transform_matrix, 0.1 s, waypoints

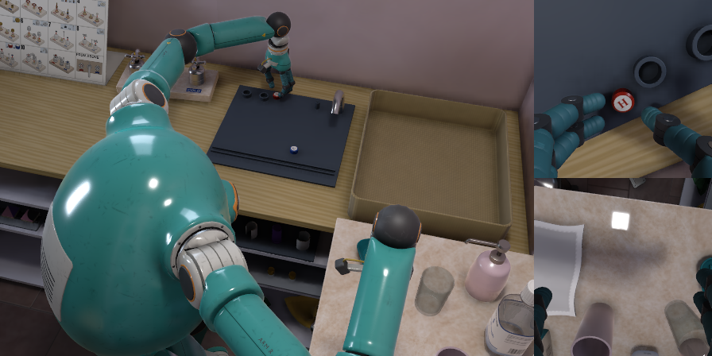R 303 -383 254, 0 1 -100, 50 87 0, 126, tips 0 -75 146, 12 74 147, -12 74 147. L 559 506 47, 3 3 -100, -31 95 2, 33, tips 0 25 146, 12 -24 147, -12 -24 147. Base. Camera -128 -790 1187, 31 61 -73, 90 -44 1
right matrix: -0.866 0.499 -0.002 0.303 0.499 0.866 0.006 -0.383 0.004 0.005 -1.000 0.254; gripper: 0.126; thumb: 0.000 -0.075 0.146; index: 0.012 0.074 0.147; middle: -0.012 0.074 0.147
left matrix: -0.949 -0.314 0.031 0.559 -0.314 0.949 0.033 0.506 -0.040 0.021 -0.999 0.047; gripper: 0.033; thumb: 0.000 0.025 0.146; index: 0.012 -0.024 0.147; middle: -0.012 -0.024 0.147
base: 0.000 0.000 0.000

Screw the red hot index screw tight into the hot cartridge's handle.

right matrix: -0.866 0.499 -0.002 0.303 0.499 0.866 0.006 -0.382 0.005 0.004 -1.000 0.254
left matrix: -0.949 -0.312 0.031 0.556 -0.311 0.950 0.032 0.507 -0.039 0.021 -0.999 0.032; thumb: 0.000 0.026 0.146; middle: -0.012 -0.025 0.147
